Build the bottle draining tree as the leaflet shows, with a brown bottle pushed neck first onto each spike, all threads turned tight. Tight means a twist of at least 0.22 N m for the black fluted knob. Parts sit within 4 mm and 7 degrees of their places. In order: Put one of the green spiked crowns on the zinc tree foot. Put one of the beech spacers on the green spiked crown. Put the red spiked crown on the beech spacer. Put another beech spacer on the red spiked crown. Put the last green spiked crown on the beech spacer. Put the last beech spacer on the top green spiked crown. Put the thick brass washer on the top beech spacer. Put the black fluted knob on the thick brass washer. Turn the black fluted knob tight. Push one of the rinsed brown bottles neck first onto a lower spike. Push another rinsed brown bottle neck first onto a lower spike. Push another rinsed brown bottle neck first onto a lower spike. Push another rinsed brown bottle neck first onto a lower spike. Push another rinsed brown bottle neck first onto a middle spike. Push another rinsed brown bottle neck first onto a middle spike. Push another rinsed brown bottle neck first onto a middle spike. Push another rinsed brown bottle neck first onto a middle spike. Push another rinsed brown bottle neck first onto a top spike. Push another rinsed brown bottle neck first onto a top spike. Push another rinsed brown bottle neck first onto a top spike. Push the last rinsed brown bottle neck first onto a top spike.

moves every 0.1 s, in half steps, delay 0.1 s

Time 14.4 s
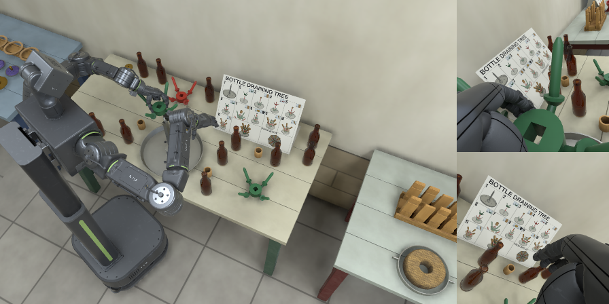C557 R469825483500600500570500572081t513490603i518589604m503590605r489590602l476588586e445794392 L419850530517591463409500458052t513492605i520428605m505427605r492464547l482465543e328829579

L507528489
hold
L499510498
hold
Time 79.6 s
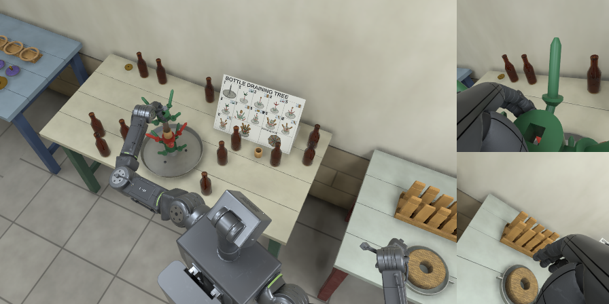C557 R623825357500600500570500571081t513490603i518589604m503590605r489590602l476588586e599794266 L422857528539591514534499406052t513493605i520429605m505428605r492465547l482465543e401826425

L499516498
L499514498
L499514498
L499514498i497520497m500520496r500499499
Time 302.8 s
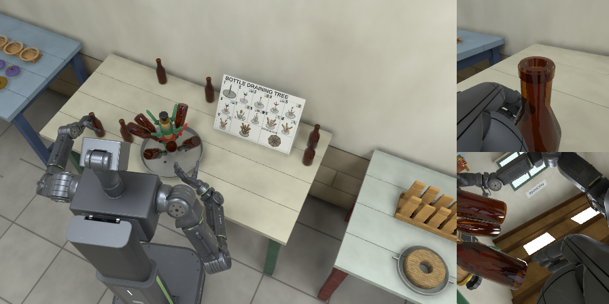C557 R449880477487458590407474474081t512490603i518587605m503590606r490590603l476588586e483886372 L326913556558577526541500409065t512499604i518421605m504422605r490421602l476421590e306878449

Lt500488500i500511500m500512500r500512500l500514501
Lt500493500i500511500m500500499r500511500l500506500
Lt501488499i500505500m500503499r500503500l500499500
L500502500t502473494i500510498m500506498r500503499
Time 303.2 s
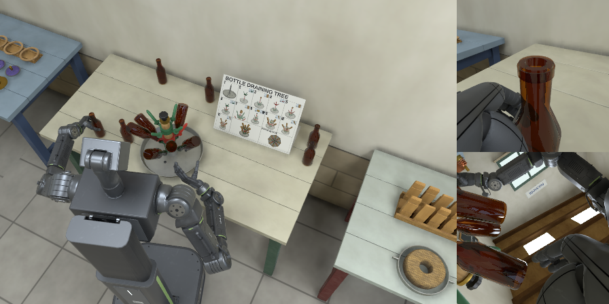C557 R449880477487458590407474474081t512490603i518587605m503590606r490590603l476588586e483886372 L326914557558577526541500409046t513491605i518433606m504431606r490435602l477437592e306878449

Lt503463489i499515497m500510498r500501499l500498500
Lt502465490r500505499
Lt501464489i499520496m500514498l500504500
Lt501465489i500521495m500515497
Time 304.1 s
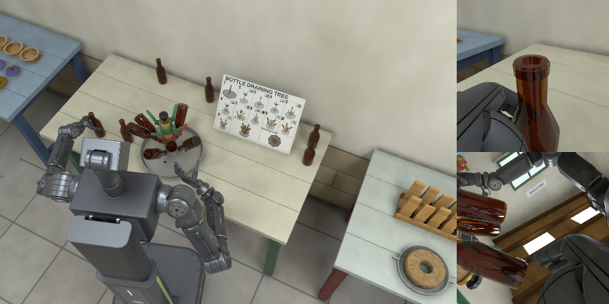C557 R449879478488458590407473475081t512490603i518587605m503590606r490590603l476588586e483886372 L326913557558577526541500409043t514488605i518434605m503431605r489435602l477437592e306878449

R546424551492502533500 L505402492517510513500
R550404565488498541500 L510392486532520525500
R544390574484492546500 L519390481544528536500t500464488i500519496m501513497r501505499
R528380579479486549500 L526388474555534546500
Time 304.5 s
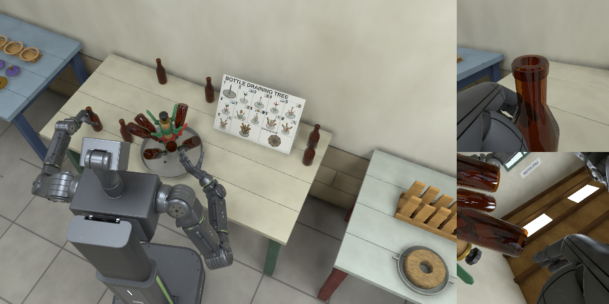C557 R456868486495461592413457477081t512490603i518586605m503590606r490590603l476588586e485887377 L326899556554578530537510407043t514488605i518434605m503431605r489435602l477437592e302876447

R512376582472480550500 L533384470562538551500
R487376581466474547500 L542382465567540555500
R464376579462468545500 L548382460570542555500
R441382572456462539500 L556390453570542555500
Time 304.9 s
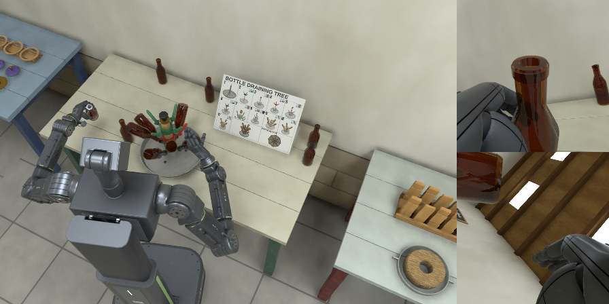C557 R459849500495473596430432477081t512490603i518586605m503590606r490590603l476588586e491888391 L331880552540579547510548413043t512488604i518434605m504431605r489434602l477437592e295872441

R422388563453458534500 L560398448570542555500
R404396551449456525500 L564408444570542555500
R391404537447454517500 L565418438572542554500
R380414523443452507500 L566430433572542554500
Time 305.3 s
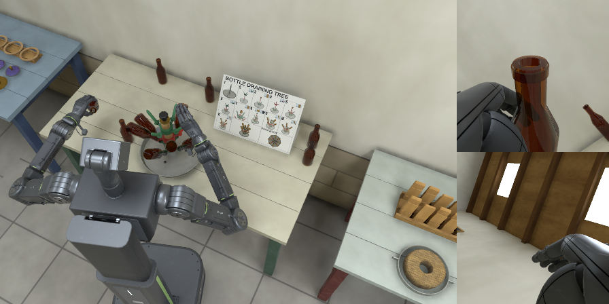C557 R447830512476495597451414484081t512490603i518586605m503590606r490590603l476588586e500882413 L340862545529567569472575440043t512488604i518434605m504431605r489434602l477438592e287865436

R372424510440452498500 L567442430573542553500
R367434491437452485500 L569452429573542553500
R369446476435454475500e531314632 L569458429572544551500
R381462464438460468500e512316610 L569468429572544551500
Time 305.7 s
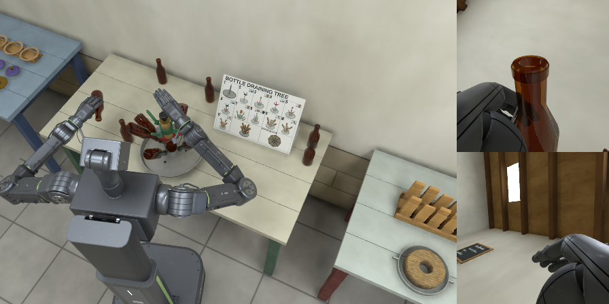C557 R425818515451524584456410500081t512490603i518586605m503590606r490590603l476588586e509862438 L351850535529543585438577482043t512488604i518434605m504431605r489434602l477438592e281855433

R395474460443466465500e489336592 L569474429572544551500
R421484464457476468500e485372566 L568480431572544551500
R445492473468482475500 L567484437574546550500
R469496481 L564486444572546551500
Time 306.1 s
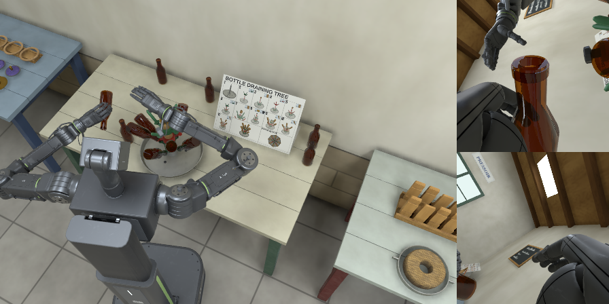C557 R406813509444557560440422517081t512490603i518586605m503590606r490590603l476588586e509837454 L363844524542517589420553528043t512488604i518434605m504431605r489434602l477438592e278846435

L564482451572548551500
R496500493496498498500 L563474461570548551500
L561466473568550552500
L560456491563548548500
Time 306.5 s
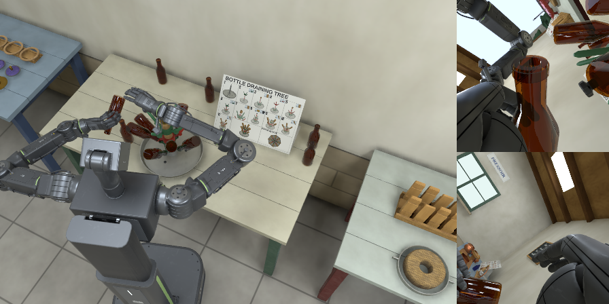C557 R403813507445565553434428521081t512490603i518586605m503590606r490590603l476588586e507830457 L374840515562497578423511562043t512488604i518434605m504431605r489434602l477438592e278841442

L557452504555544543500
L545456512543536535500
L534466512528524525500
L520480506517514515500
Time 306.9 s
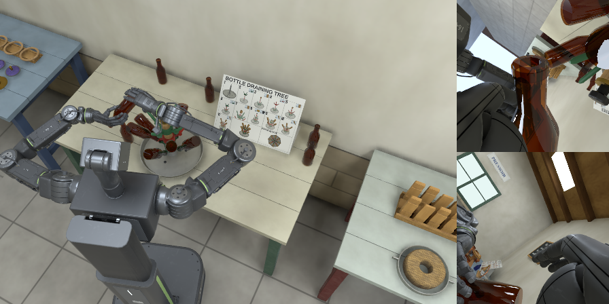C557 R403813507445565553434428521081t512490603i518586605m503590606r490590603l476588586e507830458 L384833514582492557443471577043t512488604i518434605m504431605r489434602l477438592e284840455

hold
hold
hold
hold
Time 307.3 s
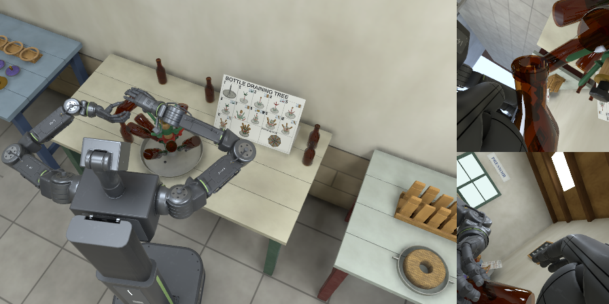C557 R403813507445565553434428521081t512490603i518586605m503590606r490590603l476588586e507830457 L387830515586494551451461578043t512488604i518434605m504431605r489434602l477438592e287840460

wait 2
L501498497
R502500496
hold
Lt502464488i498519496r501506499
hold
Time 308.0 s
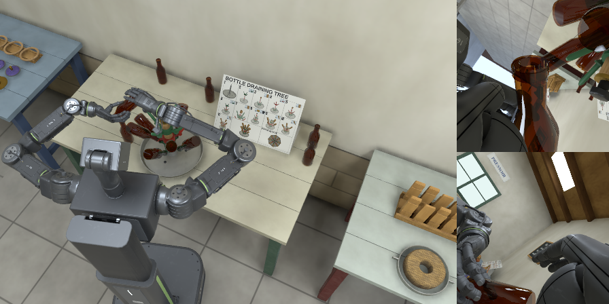C557 R403813507445565553434428521081t512490603i518586605m503590606r490590603l476588586e507830457 L387830515586494551450461578043t512488604i518434605m504431605r489434602l477438592e287840460

hold
R487520513499498503500t500509501i500496500m500494499r500494500l501496502
R475538528498498504500i500496500m500489499r500489500l501492504
R463550539498498504500t500508501i500497500m500490500
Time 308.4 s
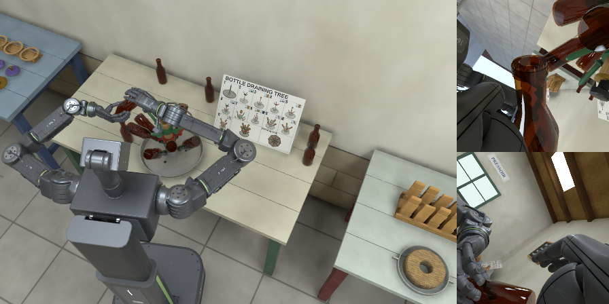C557 R402813507445565552434428521081t512491604i518585605m503589605r490589603l476587586e507830458 L387830515586493551450461578043t513488604i517433605m504431605r490434602l477438592e287840460

R461552539498498504500t500504500i500501499r499497499l500498501
R466542528i500503498r500499499l500499501
R477530517i500505498
R488516507t500507501i500504499m500498500r500499500
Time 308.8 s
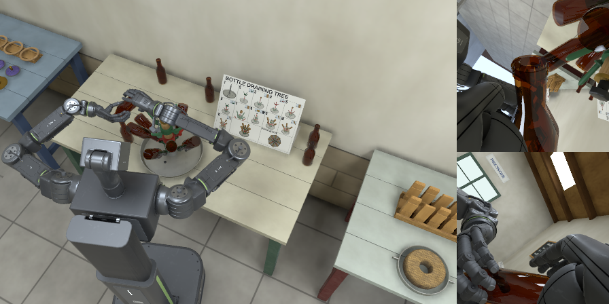C557 R396821514443565550435427521067t512500604i517579607m503579605r489581602l477581589e501836462 L387830515586494551450461578043t513488604i517433605m504431605r490434602l477438592e287840460

Rt500499500i500506498m500500499
Rt500499500i500503499m500500499
Rm500501500
hold
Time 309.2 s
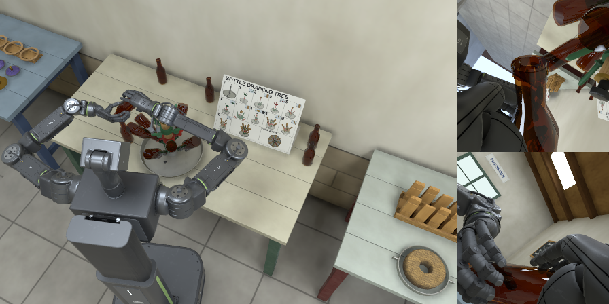C557 R395823515443565550436426521066t512501605i517580607m503579605r490580602l477579590e500838462 L387830515586493551450461578043t513488604i517433605m504431605r490434602l477438592e287840460

hold
R501502497t500505500i501497498m500494500r500494500l500496501
R500504500t500511500i501504499m500489500r500489500l500491502
Rt500512500i500508498m500488500r500488500l500488501
Rt500511500m500488500r500488500l499493500
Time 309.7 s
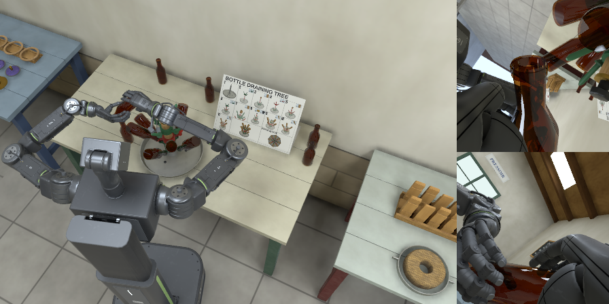C557 R395823515443564551436426521057t512507605i518580606m503572605r490572602l478572593e500838463 L387830515586494551450461578043t513488604i517433605m504431605r490434602l477438592e287840460

Rt500511500m500494500r500489500l499505499 L501500497
Rt501511499i500492502m500497499r500505500l499507499
Rt502525495i500484503m500494498
Rt503535489i500478502m500490497
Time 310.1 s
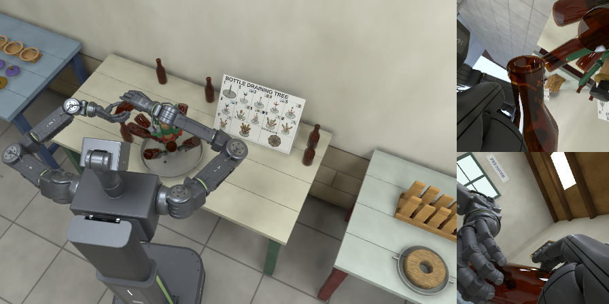C557 R395823516443565550436426521053t512511605i517583606m503570606r489568602l476574592e500838463 L387830515586494551450461578043t513488604i517433605m504431605r490434602l477438592e287840460

Rt503532490m500487497
Rt503533490i500488499m501483497r500495500
Rr500495500l501500500 Lt500465488i500519496
Rr500495500
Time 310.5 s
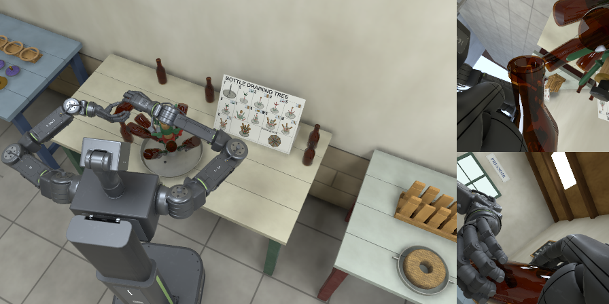C557 R395823516443565550435427521045t513514604i518571607m503571605r490570602l476573592e500838462 L386830515586494551451461578043t513488604i517433605m504431605r490435602l477438592e287840460

Rt502533489i499490499m500483496 Lt499481497i500510499m500507499r501503500
Rr500499500 L501502497t501500500i499500500m500501500r500501500
L500502496t500501500i500499500m500499500r500499500l500499500
Lt500501500i500498500m500498500r500498500l500498500
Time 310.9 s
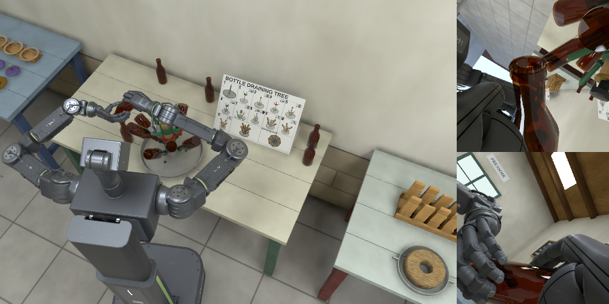C557 R395823516443565550435427521044t513514604i517571607m503571605r489568602l477573592e500838463 L386830515586494551450461578046t513490605i517433605m504431605r490434602l477438592e287840460

L497502495t500501500i500497500m500497500r500497500l500497500
Lt500501500i500497500m500497500r500497500l500496500
Rl499499500 L489502490t500508500i500492500m500492500r500492500l500491500
R501500497 L478502483t500514499i500487500m500488500r500487500l500488499
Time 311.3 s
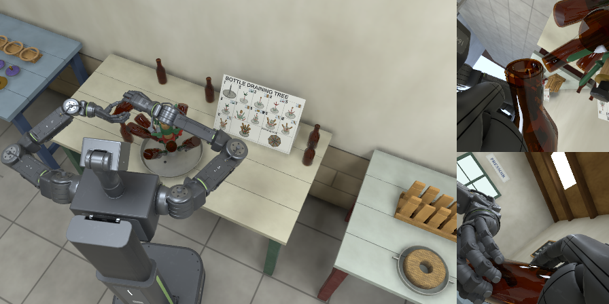C557 R395823516443565550436427521044t513515604i517572607m503571605r489568602l477573592e500838463 L386830514586493551450461578051t513492605i517430605m503428605r490431602l477434592e286839460

L459504472t500516499i501484500m500484500r500483500l500486496
L438506458t500510500i501490500m500490500r500488500l500489496
L432506455m500496500l499492497
Rt499532489i500489500l501502499 L440506460t500499500m500501499
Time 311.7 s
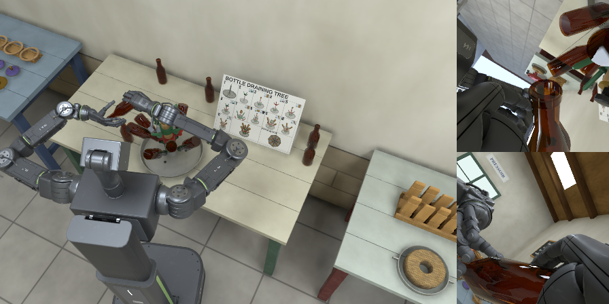C557 R394823516443565550436426521044t515514604i517572607m503571605r489568602l476571593e500838463 L379831510585493552450461578081t513508604i518413605m503413606r490414602l477419589e282837453

R512500500499502498500 L459504472
R529498508495508496500 Ll500498499
R557494519490514492500
R586492529487522487500
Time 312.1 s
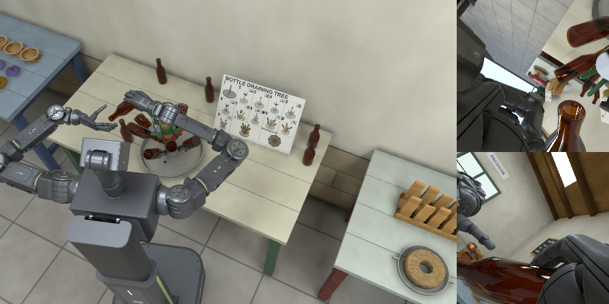C557 R397823516445566551435428524044t514514604i517572607m503571605r489568602l477572593e500837462 L372831506585493551450461578080t513507604i518414605m503414605r490414602l477416588e277832444

R612490536483528485500
R630488541481532481500t498532489
R640486542480534479500
R645484539482532478500
